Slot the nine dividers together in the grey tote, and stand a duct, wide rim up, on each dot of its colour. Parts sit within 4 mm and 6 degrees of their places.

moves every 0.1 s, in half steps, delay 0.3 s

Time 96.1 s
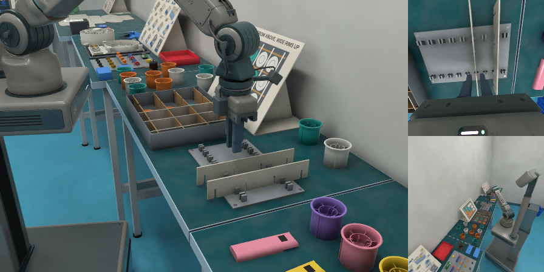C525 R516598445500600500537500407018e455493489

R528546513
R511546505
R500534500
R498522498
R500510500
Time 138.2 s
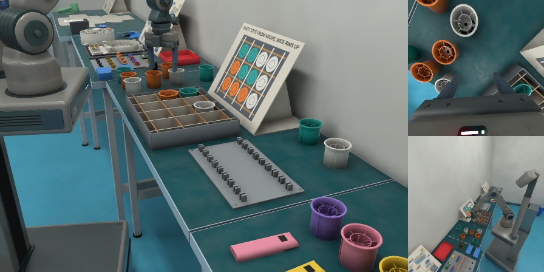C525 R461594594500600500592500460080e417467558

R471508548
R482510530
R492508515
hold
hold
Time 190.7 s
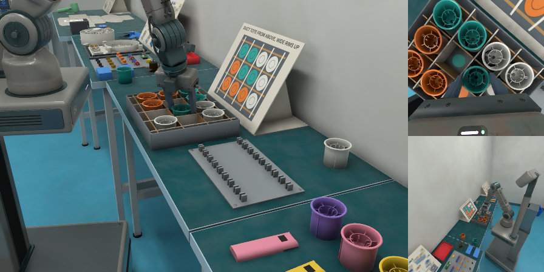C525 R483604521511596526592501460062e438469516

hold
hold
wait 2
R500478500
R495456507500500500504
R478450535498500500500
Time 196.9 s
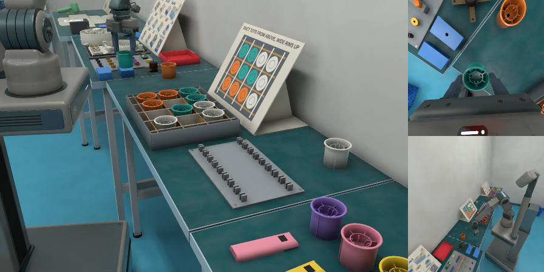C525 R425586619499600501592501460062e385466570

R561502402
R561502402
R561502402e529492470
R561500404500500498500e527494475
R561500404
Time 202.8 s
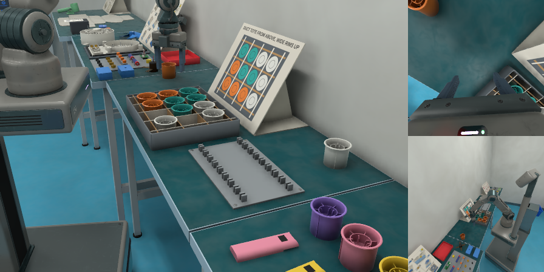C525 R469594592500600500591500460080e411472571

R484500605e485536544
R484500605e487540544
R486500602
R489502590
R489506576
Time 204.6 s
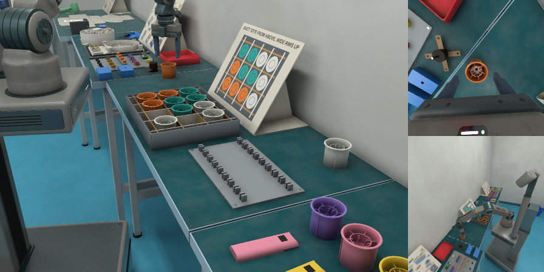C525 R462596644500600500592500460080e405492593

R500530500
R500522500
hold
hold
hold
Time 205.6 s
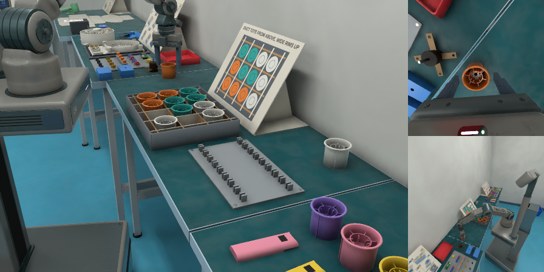C525 R462605644500600500592500460079e408497595

hold
R500482500e490494499
R500460498
R499432494
R502416482
R502422451
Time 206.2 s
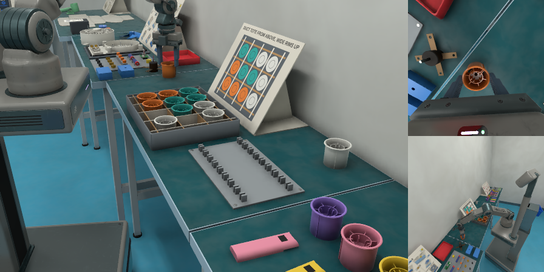C525 R462603644500600500592500460061e407497595

R502442417
R503468395e490438447
R505486389e494448450
R504498387e500454450
R506500386e506458449
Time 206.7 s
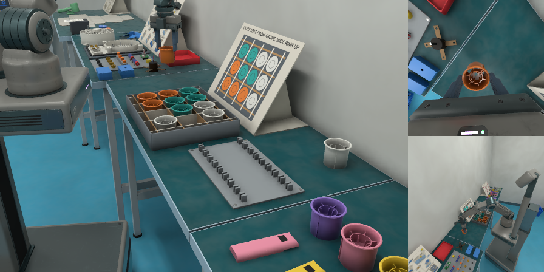C525 R462586631500600501592500460061e404483586

R506500384e506462449
R504502385
R504502387
R504500387
R504500387
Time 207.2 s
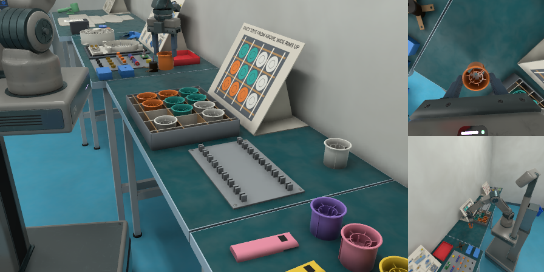C525 R464585602500600501592500460061e403470572

R504500387
R506500386e509482455
R506500386
R504502387498500500500
R504502385
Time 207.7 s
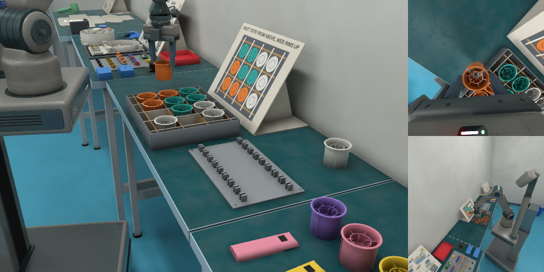C525 R464585572500600501592500461061e406463557

R504502385
R504500387
R504500387
R505502389e520498467
R506506399
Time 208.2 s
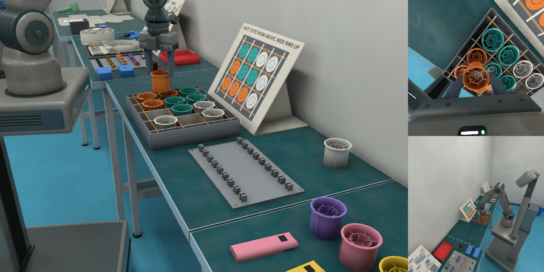C525 R465586543500600501592501461061e410459545

R504510413
R503514437
R501516462
R500512484498500500500
hold
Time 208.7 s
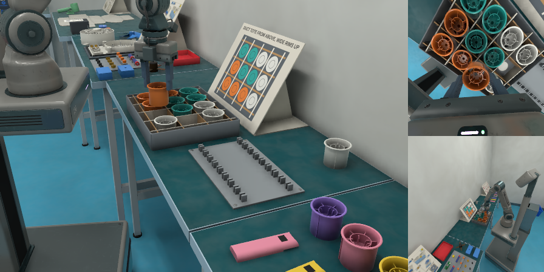C525 R466587517500600501592501460061e415458535

hold
hold
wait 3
R500506500
R500512500
R500524500500502500500
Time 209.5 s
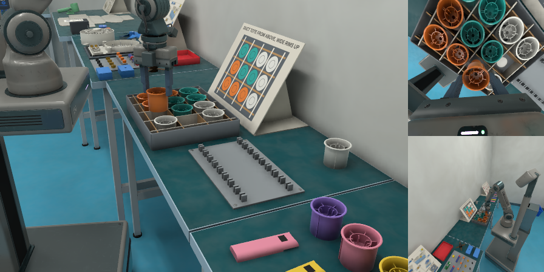C525 R466589514500600500592500460061e418459534

R500532500
R500540498
R500544500
R500542500
R502534500
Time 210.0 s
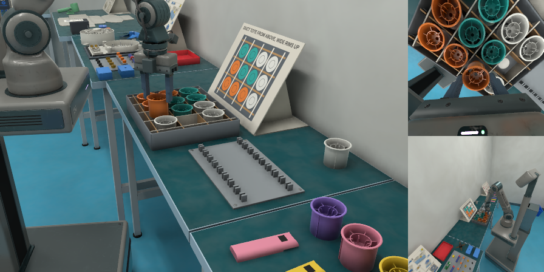C525 R466594514499600500592500460061e423461534

R500524500
R500516500
R500508500
hold
hold
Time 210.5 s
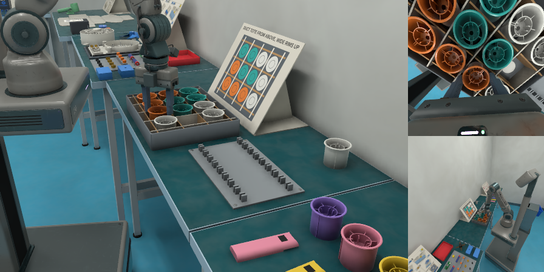C525 R466604514499600500592500460061e431466533

R500502500500500500515
hold
hold
hold
hold
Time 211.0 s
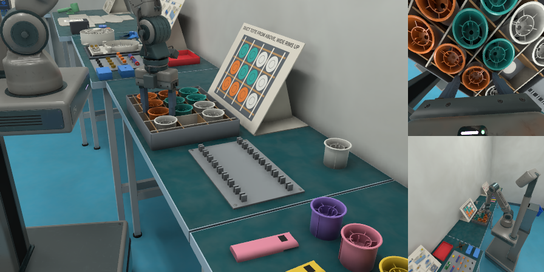C525 R466605514499600500592500460076e432467533

hold
R500478500e479490511
R506456497500500500504e463480512
R533448486502506498500e474484505
R565456470506512497500e501498494
R586474461508520497500
R592488459509528495500
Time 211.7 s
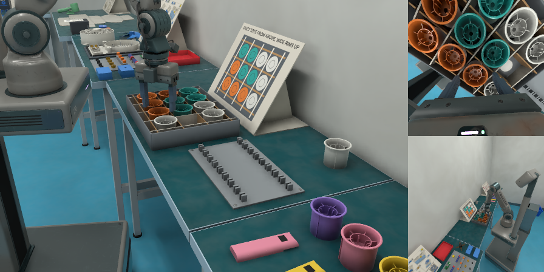C525 R467599513500600500591500459081e429465534

R594496459511532493500
R592498459513534490500
R590500459513534488500
R590500459511534489500
R592500459511534489500e544536481
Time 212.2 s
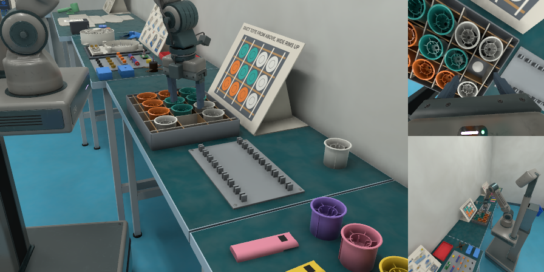C525 R490594503505600508580500440080e436468530

R590498461511534489500
R590498461508534487500
R590498459507534487500
R590500459506534485500
R590500461506534485500
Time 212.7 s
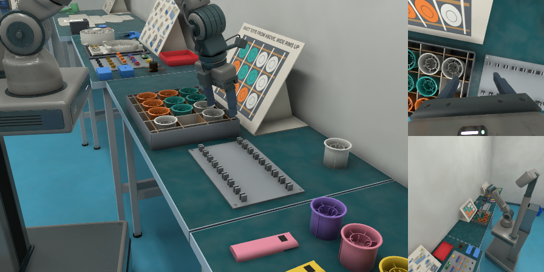C525 R513594493518597514558501418080e447477524

R590500461506534485500
R592498461504536485500e535546490
R590498461504536483500e534548494
R590498461502534484500
R590500459500534484500
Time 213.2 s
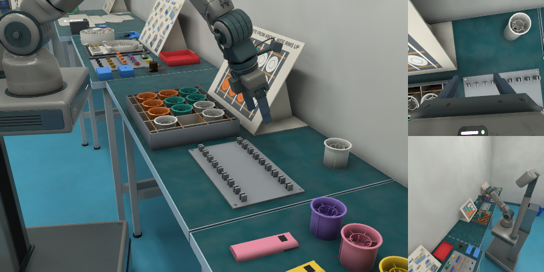C525 R536594482533594511530501405080e457488518

R592500459500534484500
R594500460500532484500
R595498456498530486500
R588502461499522490500
R575504467499514492500
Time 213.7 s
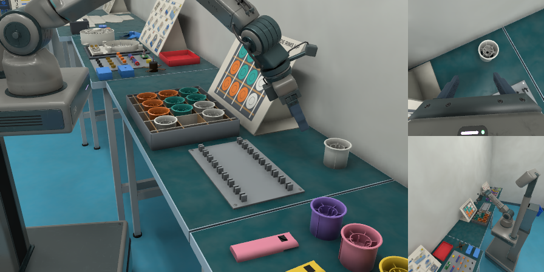C525 R560594471547588500500500400080e466502516

R554508477
R535510486
R517506494
hold
hold
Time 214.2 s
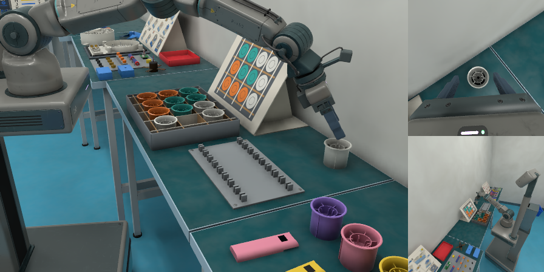C525 R579595463552585493486501401080e473522508

hold
R500500500
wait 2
R500512498
R500524496
R502534496
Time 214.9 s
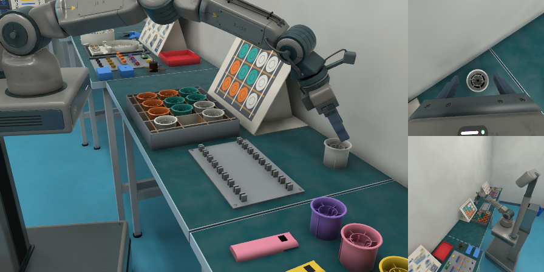C525 R580595462552585493486500401080e473525506

R502534498
R500530500
R500520500
R500508500
hold
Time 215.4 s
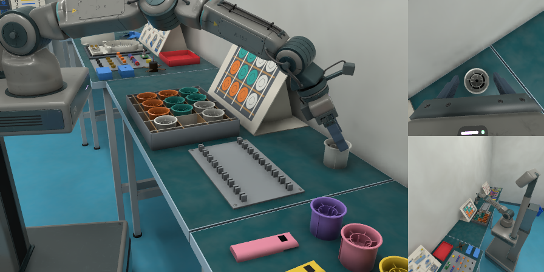C525 R580602462552585493486500401080e474529505

hold
R498500500500500500470
hold
hold
hold
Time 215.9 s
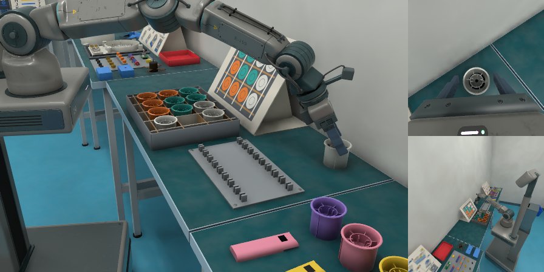C525 R580604462552585493486500401078e474530505

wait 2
R500484500
R500464500500502500500
R496436500500508500500e497468523
R488422503500514500500e492452537
R464422518500520500500e484420564
R437438528500524500500
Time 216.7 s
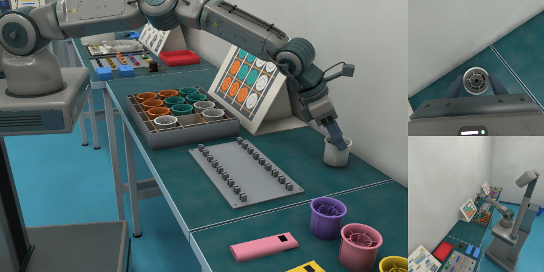C525 R580601462552585492485500401061e474528506

R414462539500524502500
R404484542500524502500
R401496544498518502500
R399500544498510502500
R399504544500504502500
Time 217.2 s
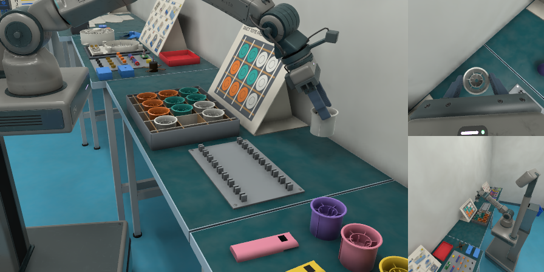C525 R569584467551585484468501405061e468508522

R401504544e443430529
R401504546
R401502546
R401502544
R403502544
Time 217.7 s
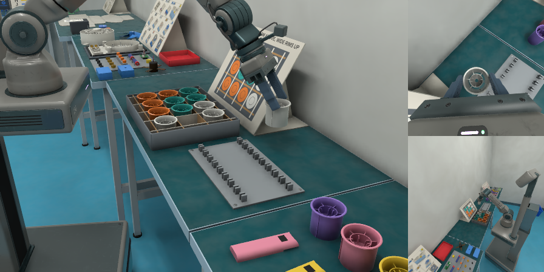C525 R543584479549585479460500408061e454487535

R412504541
R423504533
R429506529
R427506531
R423502533
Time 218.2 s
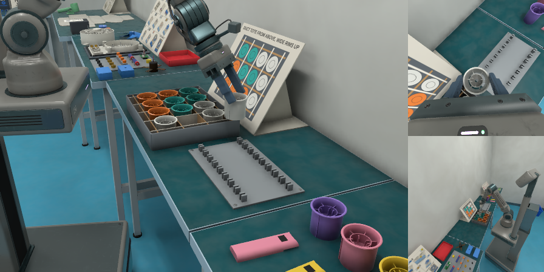C525 R518584491549585479460500408061e437470532

R428502535
R430508537
R443514527
R462518517
R481514508
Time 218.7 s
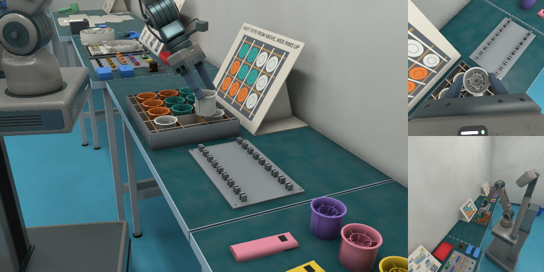C525 R499585499549585479461500408061e424460516

hold
R498502500
hold
hold
hold
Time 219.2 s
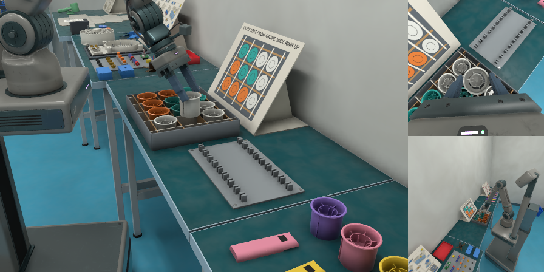C525 R490588503548585479461500408061e422459514

hold
R500506498
R500514498500502500500
R500524498
R500532500
R500540500
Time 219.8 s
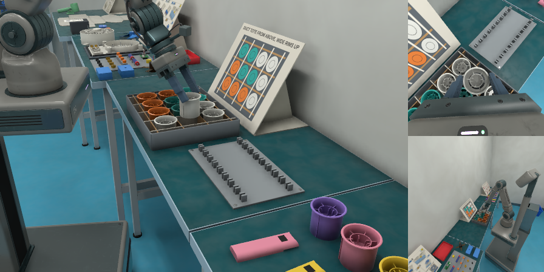C525 R490589503548585479460500408061e422460514

R500546500
R500542500
R500534500
R500524500
R500516500
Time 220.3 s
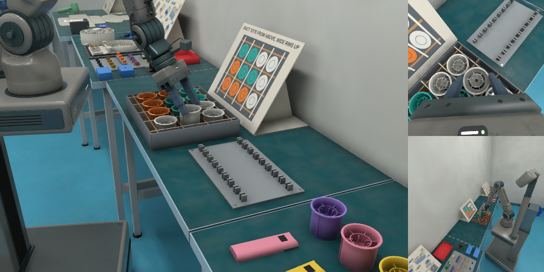C525 R490598503548585479460500408061e431465510

R500508500
hold
hold
R500502500500500500515
hold
hold
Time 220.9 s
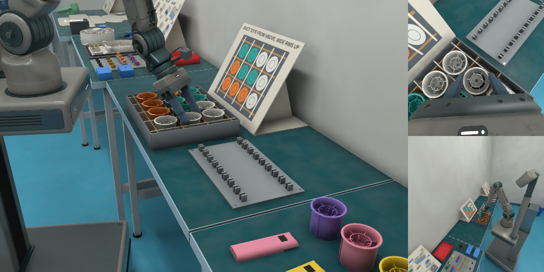C525 R490603503548585479460500408061e437469507

hold
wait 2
R498478500
R498456502500498502500
R497452508503496506500
R496462515503492510500
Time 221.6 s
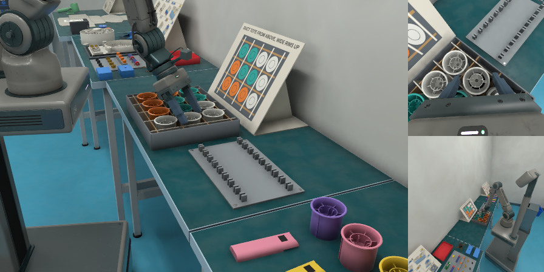C525 R490603503548585479460500408076e437469507

R496470515503492512500
R494472515504492514500
R498474518505492511534
R503480522505490507500
R500482516503492508500
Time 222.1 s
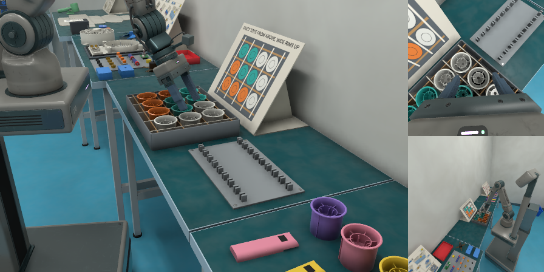C525 R489593505544588482464499407076e426462515

R497484510501494508500e486508584
R497482512501496508500e485506562
R495484509501496508500
R497486510503494508500
R497486512503494508500
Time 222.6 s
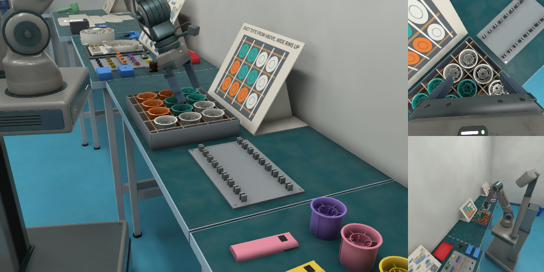C525 R489588510538592489471500404110e421461535

R494480519502492514500
R492466535503484522500
R490452548505478528500
R486448548506478532500
R485448546504480532500
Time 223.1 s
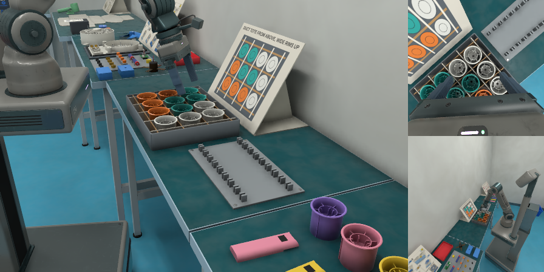C525 R488584513530595493476500403110e418462543

R487452546501482528500
R491458539500486520500
R494468531501490512500
R495478523501496506500
hold
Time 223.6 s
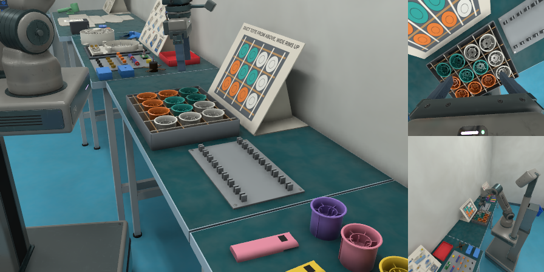C525 R485571525506600499494500400110e413462549

hold
hold
hold
hold
hold
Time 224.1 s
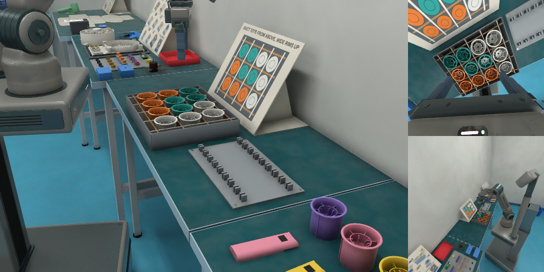C525 R484566530500600500498500400110e411461550

hold
hold
hold
hold
hold
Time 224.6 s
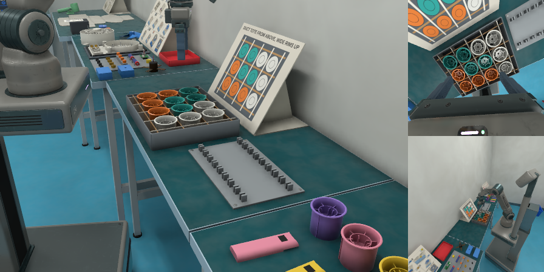C525 R484566530500600500498500400110e411461550

hold
hold
hold
hold
hold
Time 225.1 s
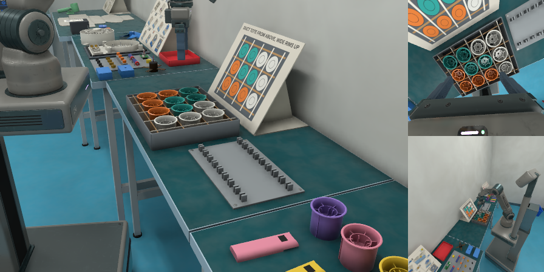C525 R484566530500600500498500400110e411461550

done
